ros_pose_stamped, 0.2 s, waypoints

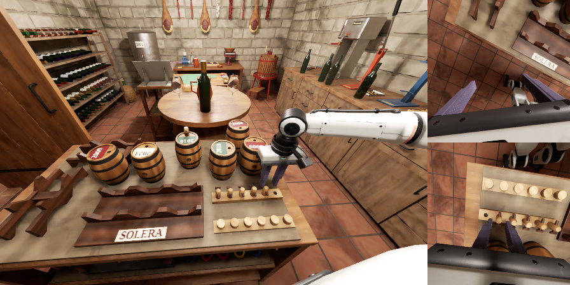R 388 -328 108, 0 0 -100, 26 97 0, 35. L 320 390 270, 0 0 -100, 34 -94 0, 128. Base. Head -19 39. Camera 151 -28 560, 74 -25 -63, -33 -94 0
right_pose: {position: {x: 0.3885, y: -0.3280, z: 0.1078}, orientation: {x: -0.132, y: -0.991, z: 0.000, w: 0.001}}
right_gripper: {position: 0.0355}
left_pose: {position: {x: 0.3197, y: 0.3898, z: 0.2704}, orientation: {x: -0.985, y: -0.175, z: 0.000, w: 0.001}}
left_gripper: {position: 0.1280}
base: {forward: 0.0000, left: 0.0000, turn_left: 0.000}
head: {pan: -0.333, tilt: 0.678}

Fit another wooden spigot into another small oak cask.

right_pose: {position: {x: 0.3888, y: -0.3271, z: 0.0838}, orientation: {x: -0.132, y: -0.991, z: 0.000, w: 0.001}}
left_pose: {position: {x: 0.3199, y: 0.3898, z: 0.2702}, orientation: {x: -0.985, y: -0.175, z: 0.001, w: 0.001}}
